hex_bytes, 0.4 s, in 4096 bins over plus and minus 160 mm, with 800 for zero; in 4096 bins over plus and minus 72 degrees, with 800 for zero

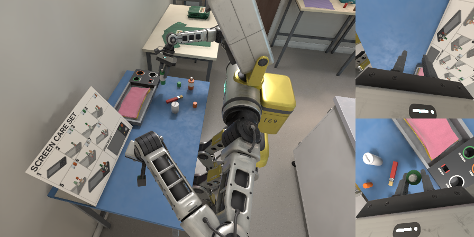R -88 715 925, -27 88 -38, -81 0 59, 31. L -126 630 322, -24 93 26, -93 -30 21, 40. Base. Camera 839, 0 77 64, 100 0 0

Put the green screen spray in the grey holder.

8B2B5B85E6BE7FDA63CEB800800800800800800A38800800800
